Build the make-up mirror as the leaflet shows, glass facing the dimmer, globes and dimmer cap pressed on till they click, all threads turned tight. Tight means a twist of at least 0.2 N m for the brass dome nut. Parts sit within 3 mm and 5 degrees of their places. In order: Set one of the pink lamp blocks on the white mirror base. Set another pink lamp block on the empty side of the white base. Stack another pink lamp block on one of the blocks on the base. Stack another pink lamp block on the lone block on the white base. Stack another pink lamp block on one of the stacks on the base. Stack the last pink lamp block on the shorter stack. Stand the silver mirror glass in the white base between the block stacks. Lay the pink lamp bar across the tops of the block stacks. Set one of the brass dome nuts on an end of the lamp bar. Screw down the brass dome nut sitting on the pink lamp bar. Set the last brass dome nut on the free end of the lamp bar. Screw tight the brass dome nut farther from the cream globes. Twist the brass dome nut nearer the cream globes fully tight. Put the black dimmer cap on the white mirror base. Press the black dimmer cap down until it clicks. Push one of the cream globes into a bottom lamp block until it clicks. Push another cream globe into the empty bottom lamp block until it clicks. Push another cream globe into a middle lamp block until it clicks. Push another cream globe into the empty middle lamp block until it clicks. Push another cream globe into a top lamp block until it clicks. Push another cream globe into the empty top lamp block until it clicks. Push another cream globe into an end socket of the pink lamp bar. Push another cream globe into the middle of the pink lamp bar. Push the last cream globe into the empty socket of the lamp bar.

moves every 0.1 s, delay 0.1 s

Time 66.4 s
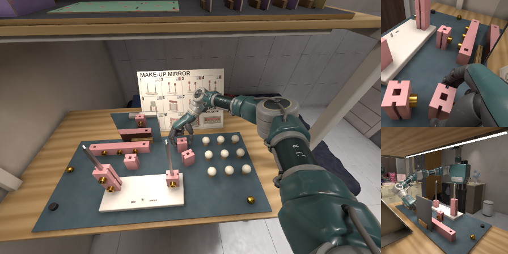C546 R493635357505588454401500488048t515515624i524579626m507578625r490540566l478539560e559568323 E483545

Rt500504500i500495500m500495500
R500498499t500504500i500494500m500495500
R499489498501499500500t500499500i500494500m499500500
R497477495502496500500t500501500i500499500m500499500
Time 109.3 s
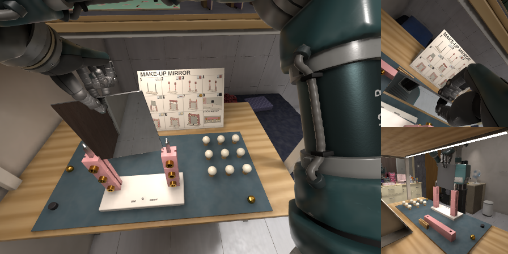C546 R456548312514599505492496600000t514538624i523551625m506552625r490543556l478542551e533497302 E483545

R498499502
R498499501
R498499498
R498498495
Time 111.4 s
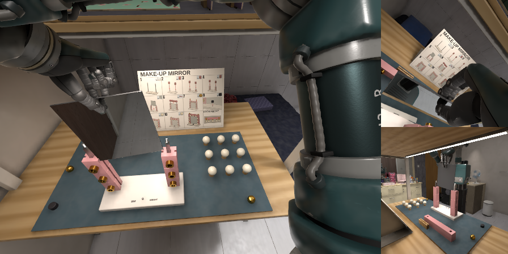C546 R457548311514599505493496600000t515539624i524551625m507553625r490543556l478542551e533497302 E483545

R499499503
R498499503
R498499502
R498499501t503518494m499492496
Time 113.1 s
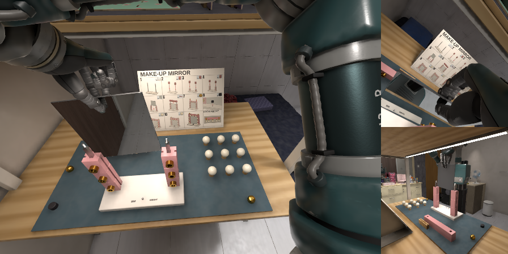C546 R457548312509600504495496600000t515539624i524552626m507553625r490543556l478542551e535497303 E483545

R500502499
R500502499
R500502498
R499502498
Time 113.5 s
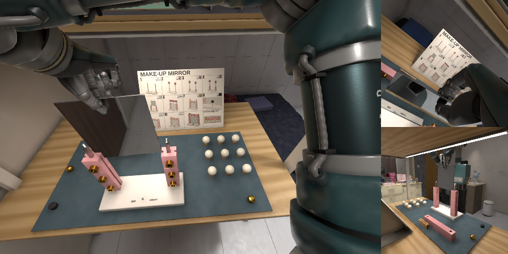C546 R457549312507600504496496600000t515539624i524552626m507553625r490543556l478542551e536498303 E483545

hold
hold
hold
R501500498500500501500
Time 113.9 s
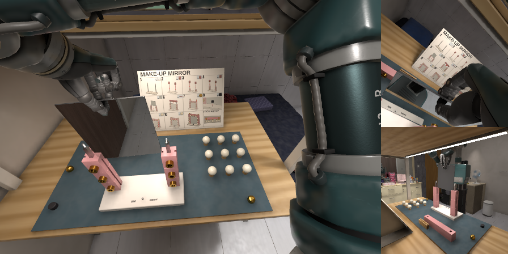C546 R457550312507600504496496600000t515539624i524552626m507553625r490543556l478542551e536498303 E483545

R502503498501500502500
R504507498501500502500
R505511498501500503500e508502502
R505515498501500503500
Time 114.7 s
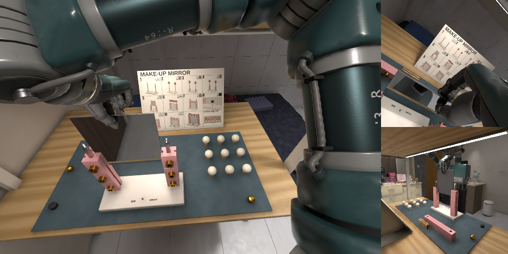C546 R460560311502600506496494600000t515539624i524552626m507553625r490543556l478542551e539501306 E483545

R499511499
R500506498
R500503498
hold
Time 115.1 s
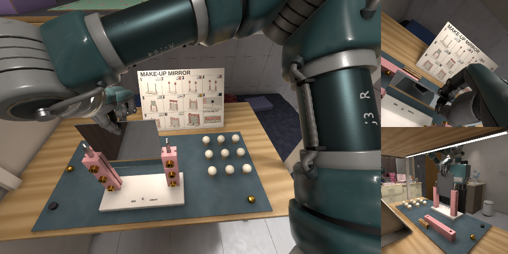C546 R460565312502600506496494600000t515539624i524552626m507553625r490543556l478542551e538502307 E483545

hold
hold
R501498499499500500500
R501495499498500500500
R501495499
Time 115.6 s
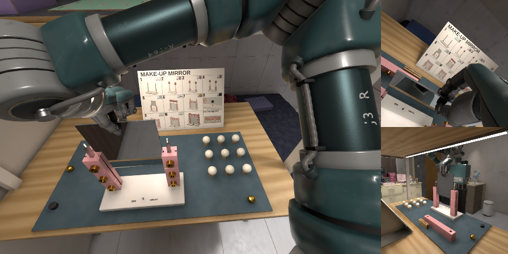C546 R460564312502600505496495600000t515539624i524552626m507553625r490543556l478542551e539503308 E483545

R500497499
R499501498
R499503498
R499504498
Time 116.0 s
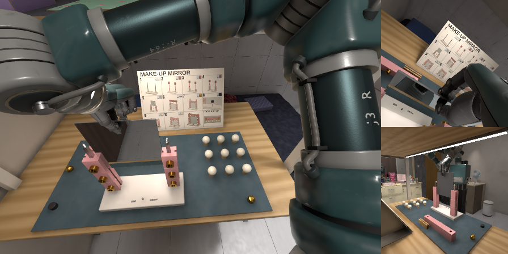C546 R460564312502600505496495600000t515539624i524552626m507553625r490543556l478542551e539503307 E483545

R499503499
hold
hold
Rt503518492m499491495
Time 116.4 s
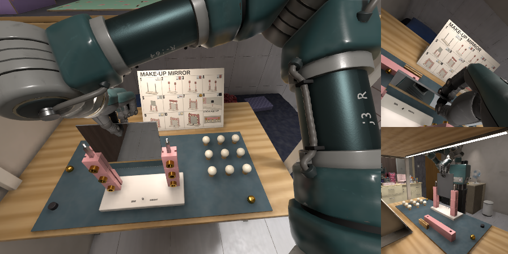C546 R460566312502600505496496600000t515539624i524552626m507553625r490543556l478542551e538503308 E483545

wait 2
R500501498
R500504498
R500508499501500499500
R499512499502500499500
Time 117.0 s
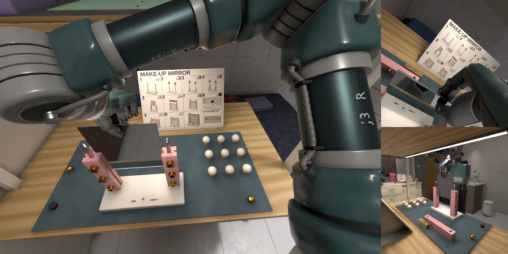C546 R460568312502600505496495600000t516539624i524552626m507553625r490543556l478542551e538504308 E483545

R499518498
R500521498
R500522499
R499519499501500500500e493505503
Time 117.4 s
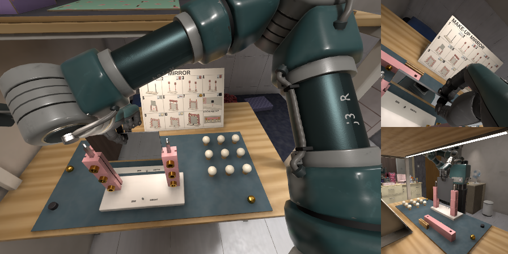C546 R461575312503600506496494600000t516539624i524552626m507553625r490543556l478542551e536506310 E483545

R499515498
R499509498
R500506498
R500503499
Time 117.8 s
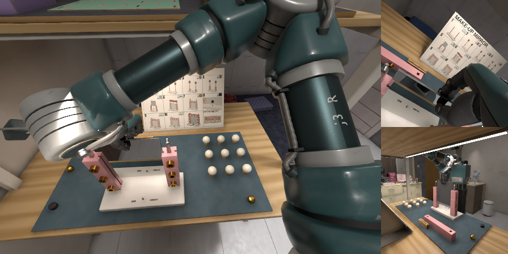C546 R460581312503600507496493600000t516539624i524552626m507552625r490543556l478542551e534508311 E483545

hold
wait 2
R502498499
R502494499501500500500
hold
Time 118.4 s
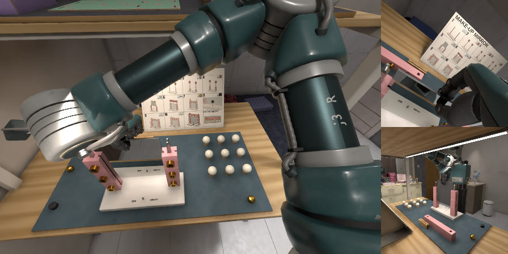C546 R461581312503600507496493600000t516539624i524552626m507552625r490543556l478542551e534508311 E483545

hold
R499501499
R499503499
R499504498
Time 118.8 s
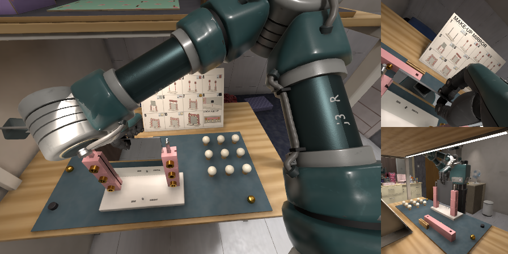C546 R461580312502600508496492600000t516539624i524552626m507552625r490543556l478542551e534508311 E483545

R500503498
R500503498
hold
R501502499
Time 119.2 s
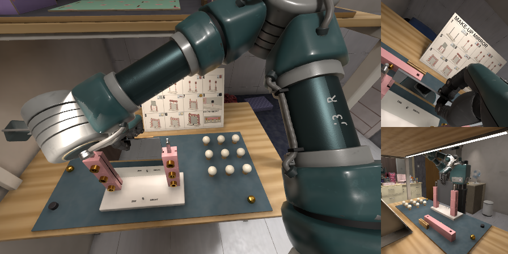C546 R460581312502600508496492600000t516539624i524552626m507552625r490543556l478542551e534508311 E483545

hold
R502501499
R502497499501499499500
R502494499502498499500
hold
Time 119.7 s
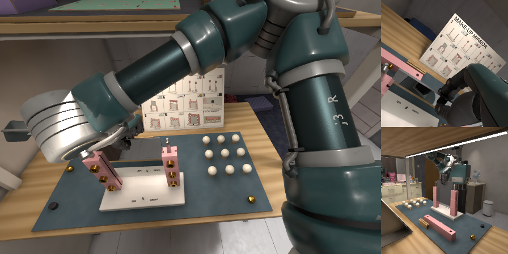C546 R461580312503600509494491599000t516539624i524552626m507552625r490543556l478542551e534508311 E483545

hold
R499501498
R499503498
R499504498
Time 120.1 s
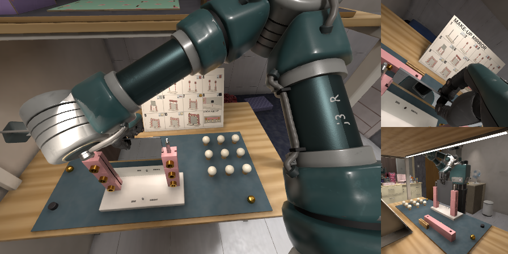C546 R461580312503599510494490599000t516539624i524552626m507552625r490543556l478542551e534507311 E483545

R499504499
hold
hold
hold
R500499499499499500500
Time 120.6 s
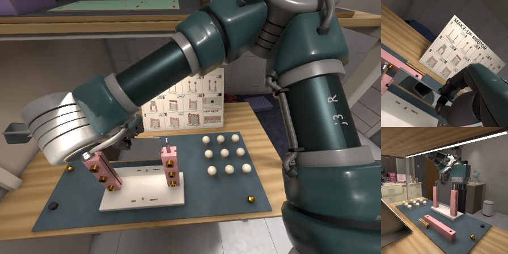C546 R461581312502599510494490599000t516539624i524552625m507552625r490543556l478542551e534508311 E483545

R500495499498498501500
hold
hold
R499501498
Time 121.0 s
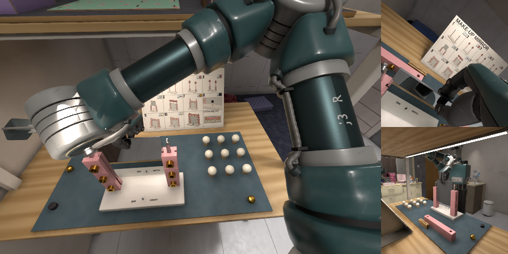C546 R461580312501600508492492599000t516539624i524552626m507552625r490543556l478542551e536508311 E483545

R499503498
R499504498
R500503499
R500503499
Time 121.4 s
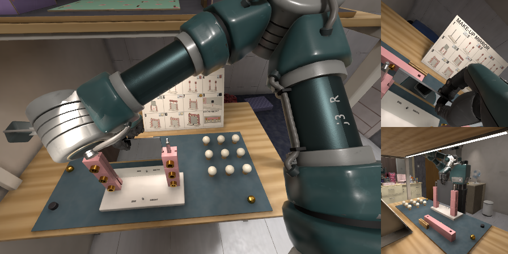C546 R461581312501600509493492599000t516539624i524552626m507552625r490543556l478542551e535508311 E483545

hold
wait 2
R502497499
R502494499501500501500
R501495499
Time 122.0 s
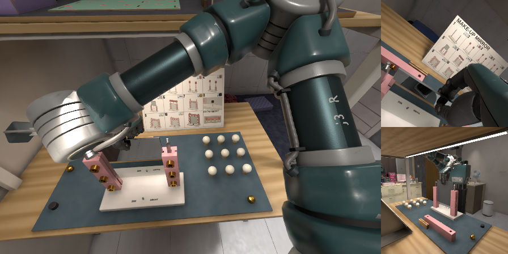C546 R461580312501600508493492599000t516539624i524552626m507552625r490543556l478542551e536508311 E483545

hold
R498501498
R499503498
R499504499
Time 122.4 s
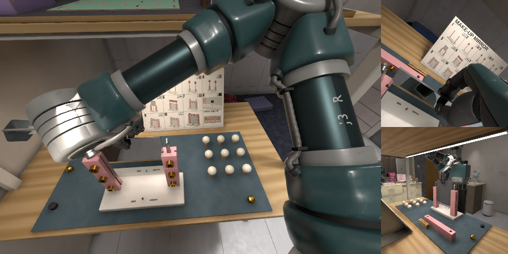C546 R461580312500600509493491599000t516539624i524552626m507552625r490543556l478542551e536508311 E483545

R500503499
hold
hold
R499499498
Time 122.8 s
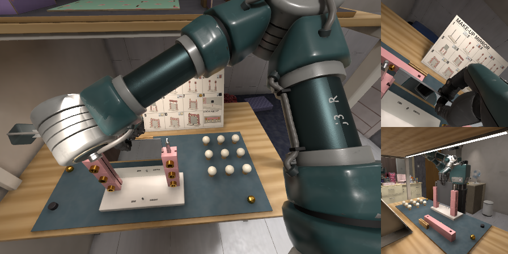C546 R461582312500600509493491599000t516539624i524552626m507552625r490543556l478542551e535509312 E483545

hold
R499500498
R499506499
R500514499500501500500
R500522499499501499500
R499526498499501499500
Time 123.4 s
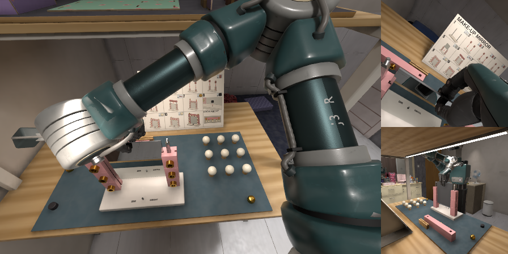C546 R461586312500600509493491599000t516539624i524552626m507552625r490543556l478542551e533512313 E483545

R499524498499501500500
R499520498e492508503
R500513499500501500500
R500506499
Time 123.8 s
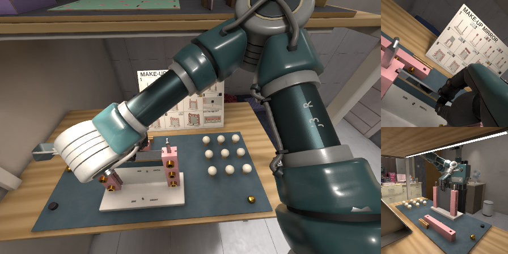C546 R461596312501600508494492600000t516539624i524552626m507552625r490543556l478542551e530515315 E483545

R499502499
hold
hold
R500503499t501509497i499495498m499496498
R500504499t501500500i500499500m500499500
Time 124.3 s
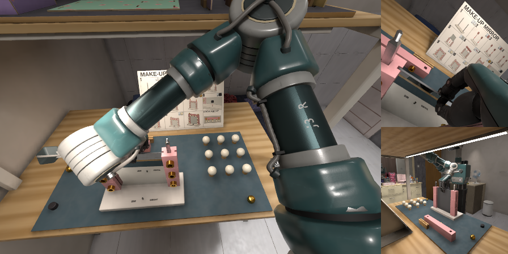C546 R461597312501600508495492600000t516539624i524552626m507552625r490543556l478542551e529516315 E483545

R500502498t500499500i500501500m500501500
R500501498t500498500i500502500m500502500
Rt500498500i500503500m500503500
R500499499t500498500i500503500m500503500
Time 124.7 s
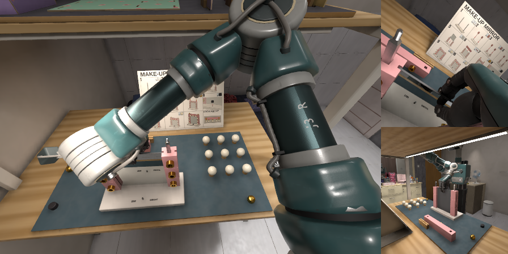C546 R461597312501600508495492600003t516536624i524554626m507555625r490543556l478542551e529516315 E483545

R500492499t500492500i500510500m500509500r500499504l500500502
R499484499t500487500i500515500m500514500l500499503
R498475499t499482500i499517499m499518500r500498507l501498506
R495470502499500500500t499481500i499519499m499519500
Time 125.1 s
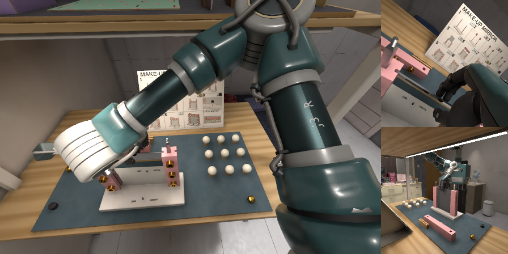C546 R461591312501600508495492600029t516524624i524568626m507568625r490542560l478540554e531513314 E483545

R483473517497501502500t500484500i500516500m499516500r500501503l500500503
R468482533495502503500t500491500r500500502l500500502
R456497539494502504500r500500502l500500502
R451509537494502504500i500501500r500499503
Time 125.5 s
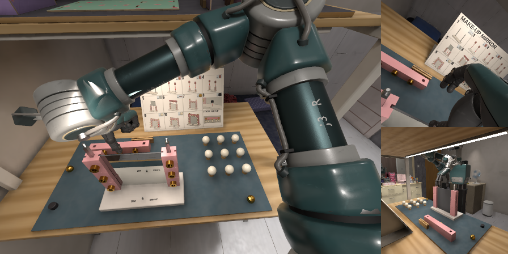C546 R451583321498600502497497600058t515510624i524583626m506583625r490541564l479540558e532513314 E483545

R450521532494503505500r500499501
R452529529495503506500r500499501l500499501
R456537527496502508500
R462541528496500510500
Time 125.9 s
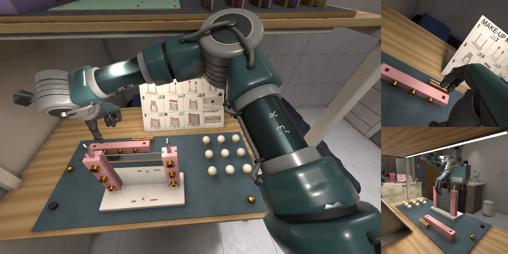C546 R431593335491599494501507600059t515509624i524584625m506584625r490540566l479539559e519524316 E483545

R470546531495499516500
R478548534495498521500
R491547532495498524500
R501543525495498523500
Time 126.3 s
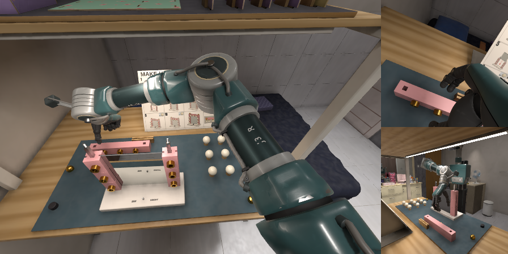C546 R419614349465592484495515599059t515509624i524584625m506584625r490540566l479539560e518546322 E483545

R504534514497498516500
R502524505499499509500
R500513499
hold
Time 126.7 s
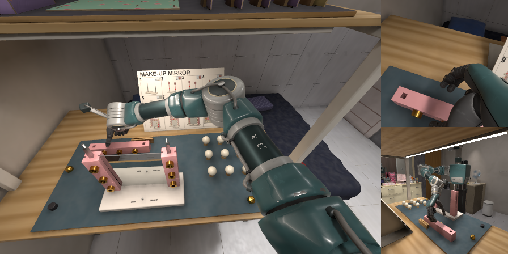C546 R419624353451585481491517598059t515509624i524584625m506584625r490540566l479539560e524556324 E483545

R500501499500500500500
hold
hold
hold
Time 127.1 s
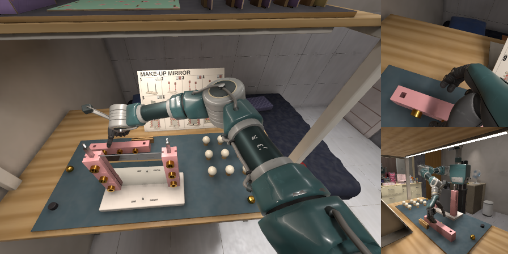C546 R419624354451585481491517598059t515509624i524584625m506584625r490540566l479539560e524556324 E483545

R499511498t500506500i500495500m500495500
R499523498
R499528498i500495500m500495500e493514498
R500523499t500504500i500495500m500495500
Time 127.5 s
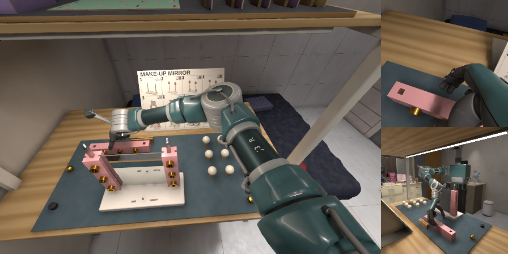C546 R419632354452585481491517598050t515515624i524579625m506579625r490540566l479539560e522560323 E483545

R500516498t500504500i500495500m500495500
R500509499i500495500m500495500
Rt500504500i500495500m500495500
Rt500504500i500494500m500495500
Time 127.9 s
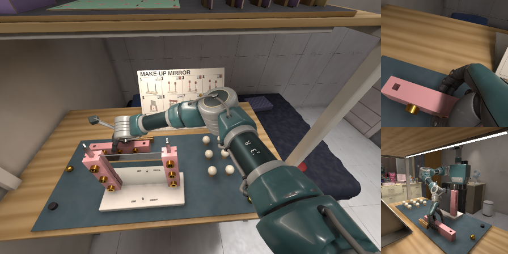C546 R419636354451585481491517598040t515518624i524573626m506573625r490540566l479539560e521562323 E483545

R499502498t500504500i500495500m500495500
Rt500504500i500494500m500495500
Rt500499500i500494500m500495500
Ri500494500m501500500
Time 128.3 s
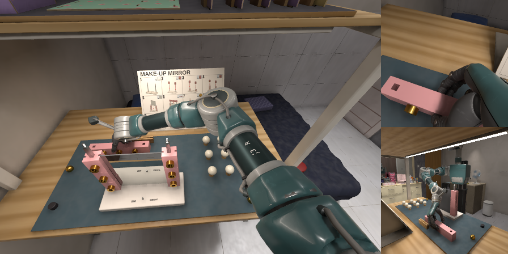C546 R419636354452585481491517598032t515520625i524567626m506568625r490540566l479539560e521562323 E483545

Rt500507499i499497499m500498499
R500499498t501522495i499494497m500493497r500501498l500501498
R501490498t503533490i498489496m499488495r500500497l501500497
R502477498t503533489i498487495m499487495l501501497
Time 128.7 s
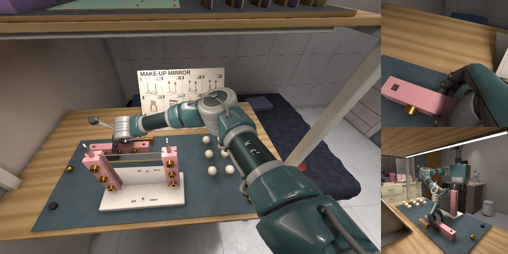C546 R419635353452585481491517598029t515522624i524566625m506567625r490540564l479539558e522562323 E483545

R509459493500500501500t503531490i498484495m499486494r500500497l501501497
R519448486500499502500t502527492i498485496m500486495r500500497
R530447480501498503500t503530490i498483495m500485494l500500498
R537451476501497503500i498484495r500500497l500500498
